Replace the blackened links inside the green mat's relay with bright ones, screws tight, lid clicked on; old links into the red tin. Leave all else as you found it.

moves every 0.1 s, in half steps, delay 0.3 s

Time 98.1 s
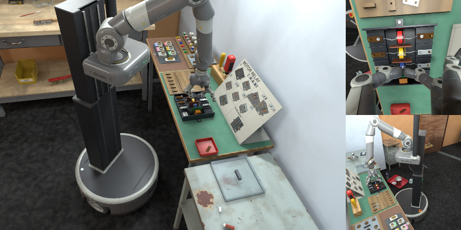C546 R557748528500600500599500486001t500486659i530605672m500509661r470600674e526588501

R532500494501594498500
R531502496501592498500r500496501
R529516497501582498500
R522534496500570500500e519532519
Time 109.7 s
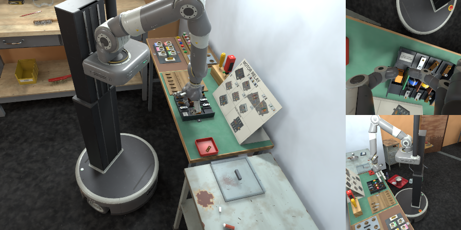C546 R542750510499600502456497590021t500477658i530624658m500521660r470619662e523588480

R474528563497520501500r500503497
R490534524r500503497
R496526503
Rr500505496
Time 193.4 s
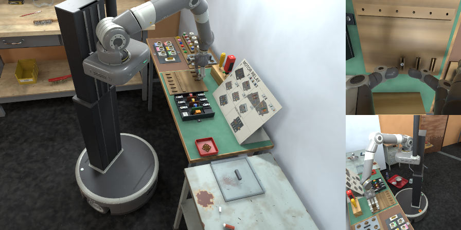C546 R564760594500600499476501597020t500477658i530625657m500520660r470624657e526613547

hold
hold
hold
R498514499m500499500
R497526496t500503499i500497502m500495498r500497502
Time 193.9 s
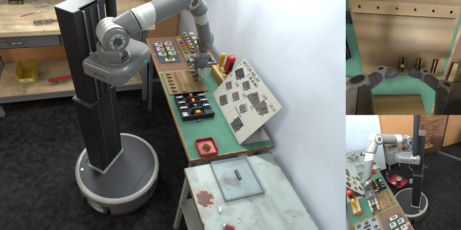C546 R564761594500600500475500597020t500477658i530625657m500520660r470624657e527613547

R497520496t500501500i500500499m500499500r500501500
Rt500503499i500498502m500495498r500498502
Rt500502501i500502498m500499501r500502498
Rt500501499i500500501m500497499r500499501
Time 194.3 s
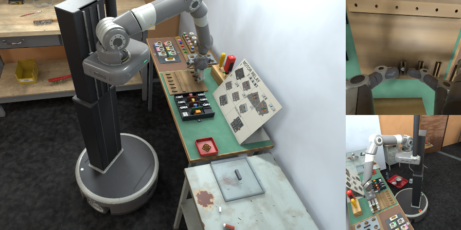C546 R564765594500600500476500597016t500478657i530623658m500518659r470623658e527616548

Rt500503500i500501499m500498501r500502499
Rt500504500m500496501
Rm500496501
Rt500504500m500495500
Rt500504500m500495500
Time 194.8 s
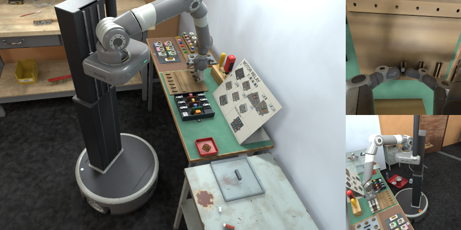C546 R564765593500600500475500597010t500481657i530624657m500515660r470625657e527616548

Rt500504500m500495500
Rt500504500m500499500
Rt500499500m500498499
Rt500502498i500497503m500493496r500499500
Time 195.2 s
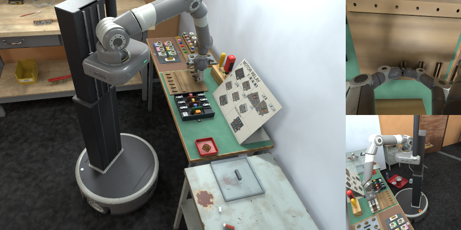C546 R564765594500600500475500597002t500485658i530624657m500510660r470623659e527616548

Rt500505496i500493506m500488493r500496503
Rt500508495i500493506m500486491r500493506
Ri500492506m500487492r500493505
Ri500492506m500486492r500495504
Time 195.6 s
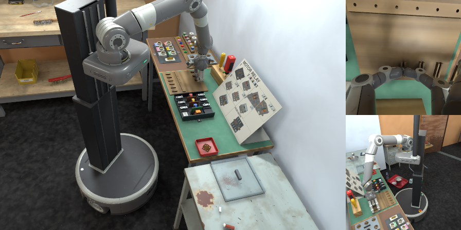C546 R564765594500600500475500597001t500485658i530623658m500510660r470621660e527616548

R501496498i500492506r500495503
R501490498i500492505r500494504
R500472500i500492505e491476500
R497452496i500492505r500494504
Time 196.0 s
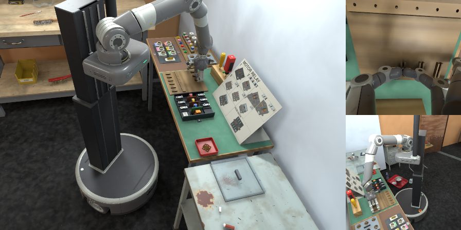C546 R564765594500600500475500597001t500485658i530614666m500510660r470612667e527616548

R498432481i500492505
R500426457i500492504
R501450420r500499500
R499482385
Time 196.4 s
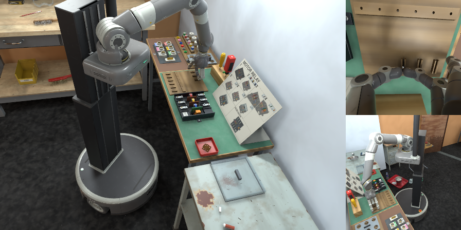C546 R564757593500600500475500597001t500485658i530604672m500509660r470605672e525607545

R500500369i500496501
R499504371i500497501r500497501
R498516386r500496502
R500528405r500495502
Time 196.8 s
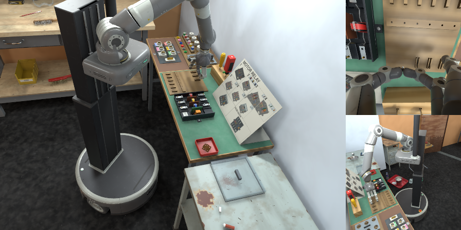C546 R563748573501600500475500597001t500485658i530597675m500509660r470603673e526596531

R499538445r500495502
R500538482
R499524497r500497501
hold
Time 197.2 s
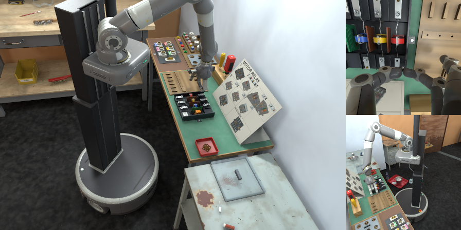C546 R563753549500600500475500597001t500485658i530595676m500509660r470599675e529596521

R500500500
hold
hold
hold
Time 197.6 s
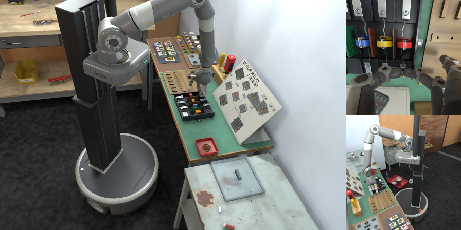C546 R563757548500600500476500597001t500485658i530595676m500509660r470595676e530599522

R498502499
R498506499
R499510502
R501508503
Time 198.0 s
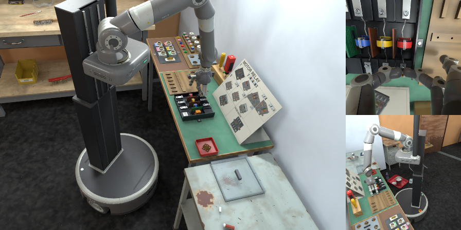C546 R563757548500600500476500597001t500485658i530595676m500509660r470595676e530599522

R500504500
hold
hold
hold
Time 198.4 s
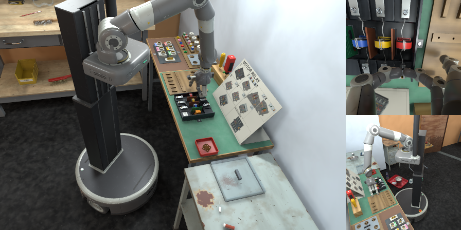C546 R563759549500600500475500597001t500485658i530595676m500510660r470595676e531600522

hold
R501500498
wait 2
Rt500504497m500493496
R501498498t500501500m500499500
Rt500498500m500501500
Rt500497500m500503500
Rt500495500m500504500
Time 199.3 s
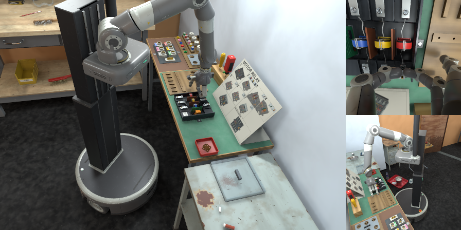C546 R563759549500600500475500597001t500485658i530595676m500510661r470595676e531600522

Rt500492500i500509496m500510500r500509496
Rt500484501i500519490m500516499r500519490
Rt500480503i500520489m500522502r500520489
Rt500480511i500517488m500526515r500516489
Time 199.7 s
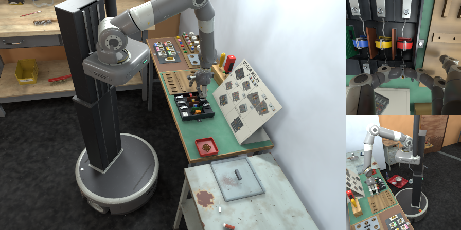C546 R563759548500600500476500597007t500482658i530595676m500513661r470595676e531600522

Rt500482515i500512490m500516514r500512491
Ri500509492m500512513r500509492
Rm500518511
Rt500492504i500504497m500516507r500502498
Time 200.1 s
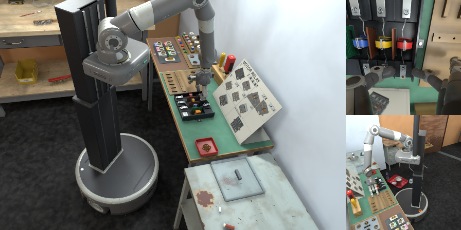C546 R563758549500600500475500597046t500462664i530616664m500532665r470616664e530599522

Rm500504501r500505496
Rt500494501r500505496
Rt500495499m500497498r500504496
hold
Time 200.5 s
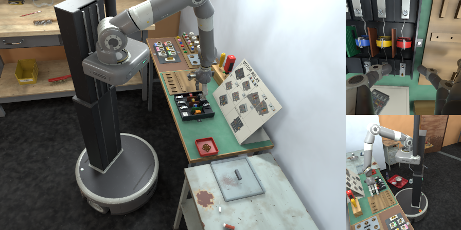C546 R563757549501600499476502597066t500460672i530625657m500549678r470621661e529599524

R502510492t500492501
R501492494t500490502r500504496
R501466494t500489503
R499436493t500489503r500505496
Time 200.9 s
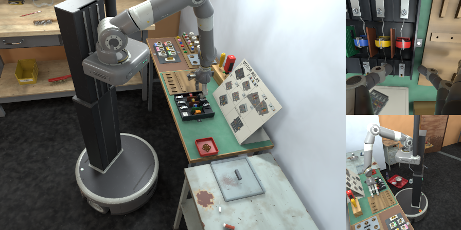C546 R563758549501600499476502597061t500462670i530625657m500546677r470622660e530599524

R499414497t500496502r500505496
R500404500t500500502r500503497
R499402502
R502402501499504502500
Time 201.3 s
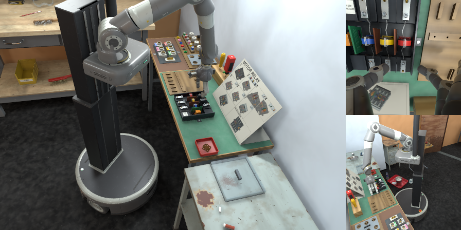C546 R563745548501600500476500597072t500450673i530625657m500545676r470624657e525589518

R506400505499510502500
R517402520499522502500
R533406537501540503500r500504496
R548422554501562503500e482488536
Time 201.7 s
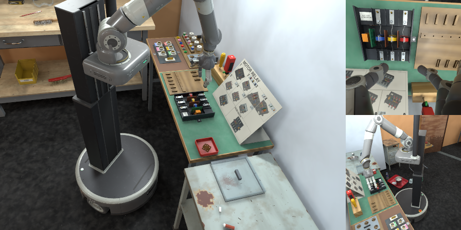C546 R564723549501600500479500598070t500452674i530625657m500546676r470622659e515575513

R564444572499582502500
R574468583500594500500
R577488587500600500500
R578498585500598500500
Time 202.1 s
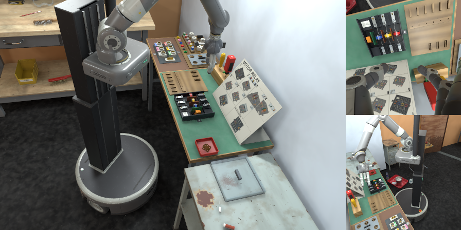C546 R572706558500600500516500599070t500452674i530625657m500545676r470622659e510573520

R575500582501594498500
R558504566501576498500
R537508542501548498500
R519508519501524498500
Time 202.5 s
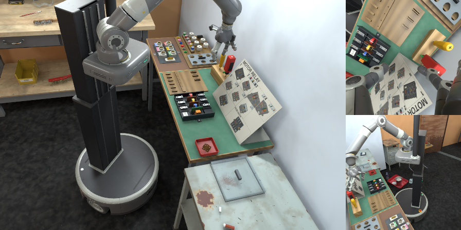C546 R592703579499600500585501553070t500452674i530625657m500546676r470622659e517586536

hold
hold
R500500500
R500500500501500498500
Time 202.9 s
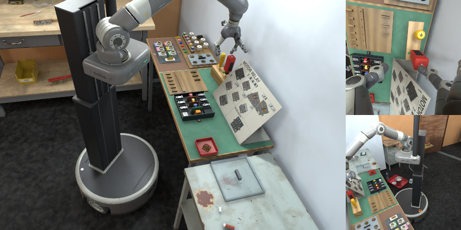C546 R597705585499600500595501531070t500452674i530625657m500546676r470622659e519593541

hold
hold
Rt500505502i500487510m500503502r500495504
Ri500478516r500486511
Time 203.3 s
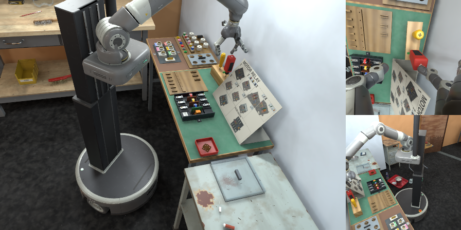C546 R597705585500600500595500531070t500452674i530625657m500546676r470622659e519593541

Ri500479515r500490508
Ri500477513r500484510
Rt500501500i500476511r500479512
Ri500475510r500479511
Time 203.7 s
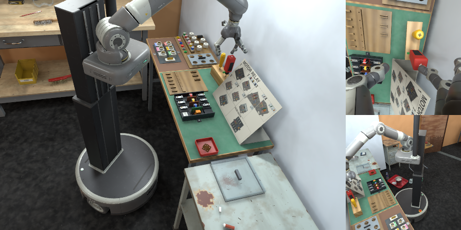C546 R597705585500600500595500531069t500456676i530611668m500548678r470613667e519593541

Ri500477507r500481508
Ri500482504
Ri500486502r500490503
Ri500489501r500490502
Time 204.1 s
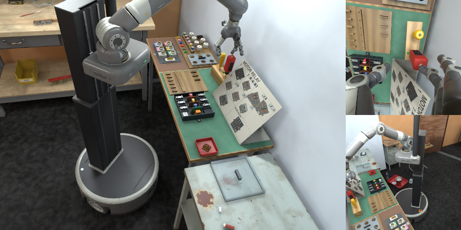C546 R597705585500600500595500531068t500457676i530583681m500549678r470592679e519593541

Ri500490500r500490502
Ri500491500r500491501
Ri500504496r500509495
Ri500492499r500495499
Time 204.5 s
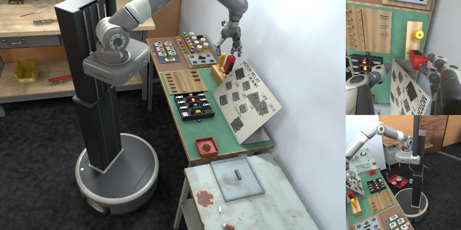C546 R597705585500600500595500531068t500457676i530565684m500549678r470578683e519593541

Ri500491499r500489501
Ri500486499r500482502
Ri500490498r500485501
Ri500492498r500489499
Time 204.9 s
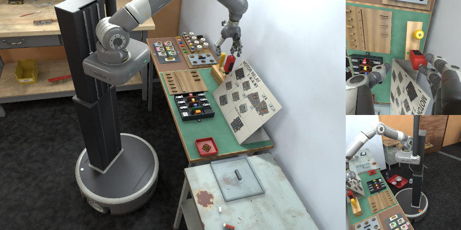C546 R597705585500600500595500531068t500457676i530559682m500549678r470575682e519593541

Ri500492497r500491499
Rr500492498
Ri500496498r500492498
Rr500492498
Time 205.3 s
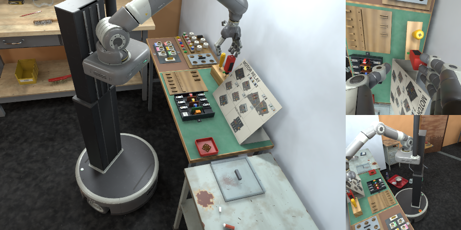C546 R597705585500600500595500531068t500457676i530545680m500549678r470555683e519593541

Rr500492497
Rr500493497
hold
R504500500
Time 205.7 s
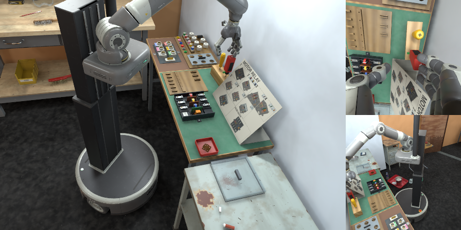C546 R597705585500600500595500531068t500457676i530541678m500549678r470546681e519593541

R529502506
R551508511
R553532511
R540558510
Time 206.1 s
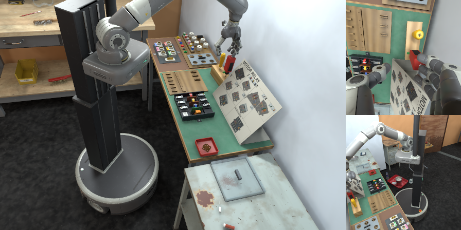C546 R598705585500600500595500531068t500457676i530541678m500549678r470540678e521595542

R521580504
R506594501
R500600500
R498594499
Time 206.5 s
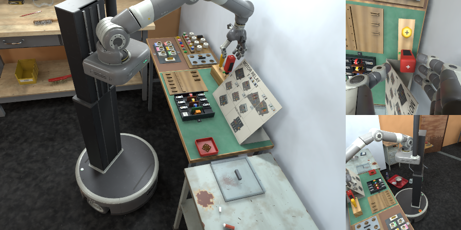C546 R608714588500600500595501531068t500457676i530541678m500549678r470540678e527611544

R498572499
R498548499
R498522499
hold
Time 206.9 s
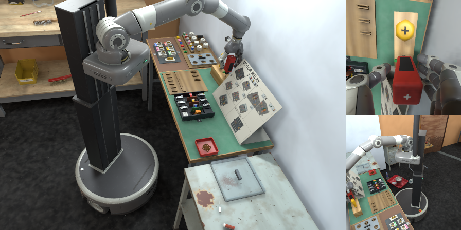C546 R608735588499600500595501531068t500457676i530541678m500549678r470540678e531623546

hold
Rt500512500
Rt500514500
hold
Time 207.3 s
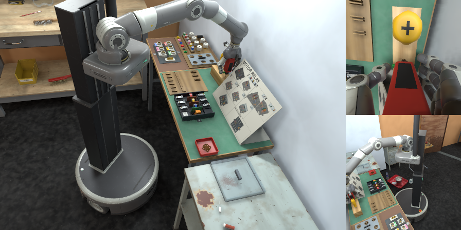C546 R608739588500600500595500531068t500457676i530541678m500549678r470540678e531624546

Rt500515499
Rt500518497m500500499
Rt500508499
Rt500504499
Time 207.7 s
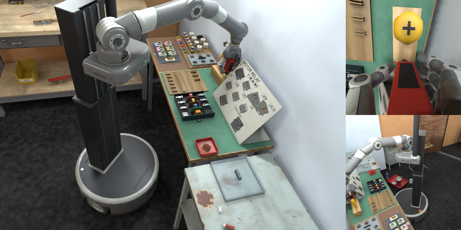C546 R608739588500600500595500531058t500468676i530541678m500549678r470540678e531624546

Rt500500499
Rt500498499m500500501
Rt500497498
Rt500497498m500500502
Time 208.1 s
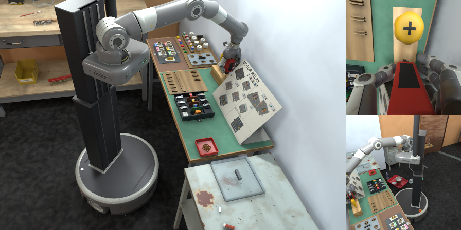C546 R608739588500600500595500531052t500473676i530541678m500548678r470540678e531624546

Rt500497499
Rt500485499i500502500m500499500r500502500
Rt500487500m500500499
Rt500489501m500500499
Rt500494501
hold
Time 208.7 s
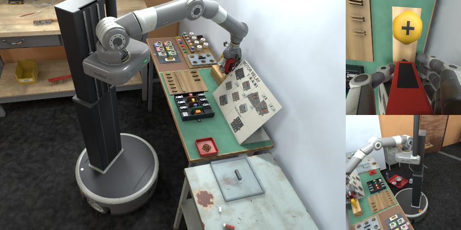C546 R608739588500600500595500531063t500461674i530542678m500548679r470541678e531624546

Rt500498501
hold
hold
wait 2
R498480499
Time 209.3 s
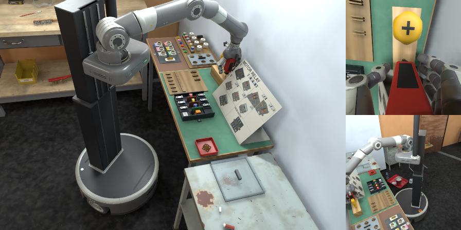C546 R608739588500600500595500531070t500455676i530542678m500549678r470542678e531624546

R495460497
R493448496
R493446496
R496456498
R498472499
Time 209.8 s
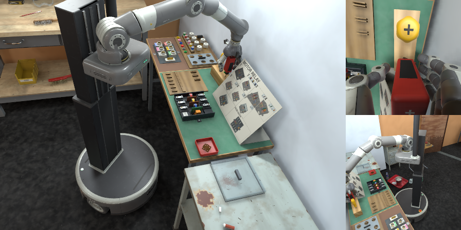C546 R607731587501600500595499531070t500455676i530542678m500549678r470542678e530618545

R498486499
hold
hold
hold
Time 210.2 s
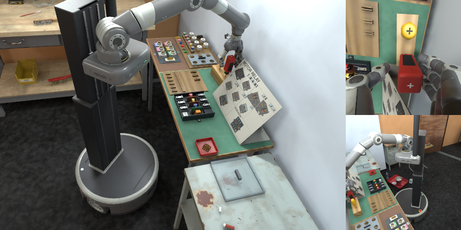C546 R607725587500600500595499531070t500455676i530542678m500549678r470542678e528613544

Rt500523500i500486501m500482500r500486501
Rt500526500i500487502m500484501r500487502
Rt500526499i500487502m500484500r500487502
Rt500523497i500485500m500484499r500485500
Rt500527494i500484498m500483499r500484498
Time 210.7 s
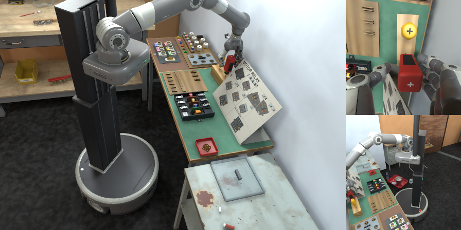C546 R606725587500600500595500531046t500469677i530534679m500538679r470534679e528613544

Rt500528492i500482497
Rt500529491i500485497m500481497
Rt500525491i500493499m500475495
Ri499497500m500474495r500496500
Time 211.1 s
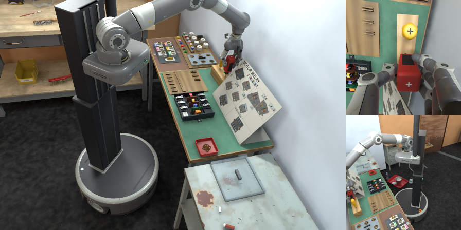C546 R606725587500600500595500531036t500482678i530524680m500541682r470517678e528613544

Rt500523491i499498500r500495500
hold
hold
hold
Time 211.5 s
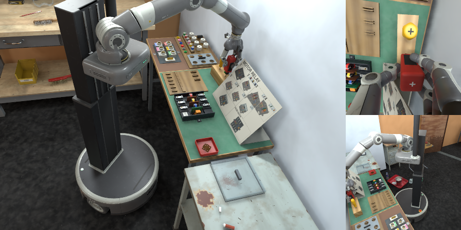C546 R606725587500600500595500531035t500484678i530524681m500542682r470514679e528612544

hold
hold
hold
hold
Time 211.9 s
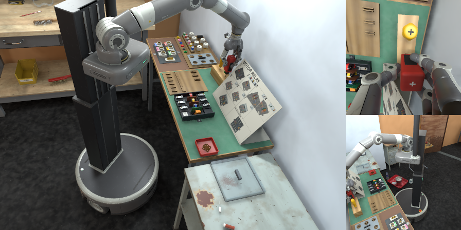C546 R606725587500600500595500531035t500484678i530524681m500542682r470513679e528612544

hold
hold
hold
hold
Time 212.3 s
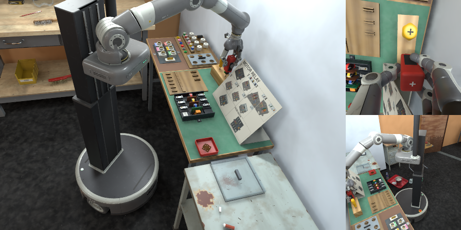C546 R606725587500600500595500531035t500484678i530524681m500542682r470513679e528612544

hold
hold
hold
R503488499
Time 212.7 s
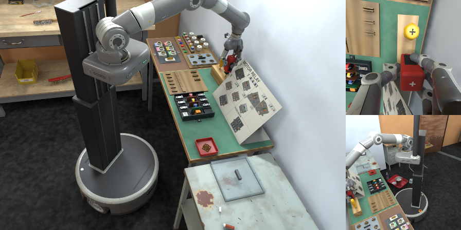C546 R606725587500600500595500531035t500484678i530524681m500542682r470513679e528612544

R503468499
R502436501r500502499
R497410496
R483408485r500503498
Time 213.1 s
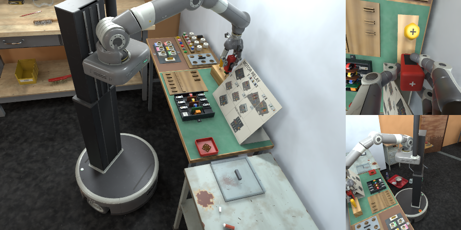C546 R606722587500600500595500531035t500484678i530525681m500543682r470513679e528611544

R466426471r500503498
R445458454500500500500t500521491i500495499m500471494
R429484441501500498500r500502501
R422496433
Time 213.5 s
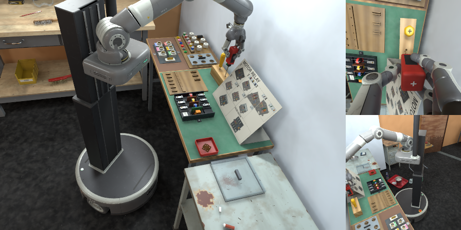C546 R603705584501600500595499531035t500485678i530526681m500544682r470515677e522596540

R413498424501500498500
R405498419
R400496415498500499500
R404502416498500499500
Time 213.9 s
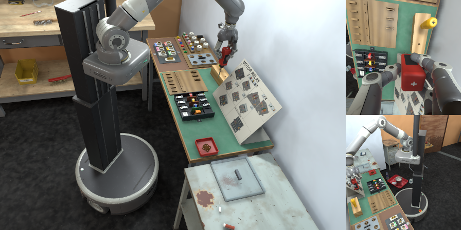C546 R583703567503600502595497531035t500485678i530526681m500544682r470517677e511577531

R412516425500500500500r500497501
R430530439500500500500r500495501
R463538467r500493502
R490536493r500494501
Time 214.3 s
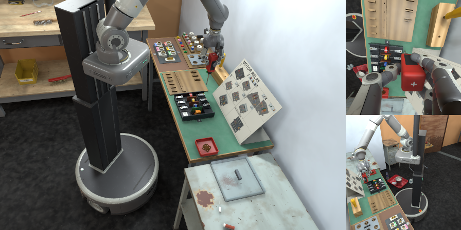C546 R564705551505600502595495531035t500485678i530526681m500544682r470516678e499564522

R499522502r500496500
Rr500498498
hold
hold
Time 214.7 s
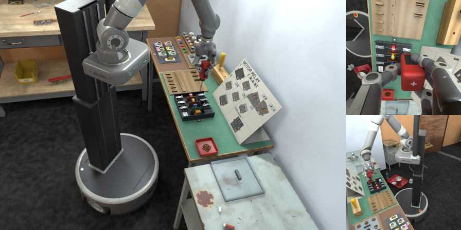C546 R560712547504600501595495531035t500485678i530525681m500544682r470512680e500565522

R503500499
R503508499
R501514498
R501518498
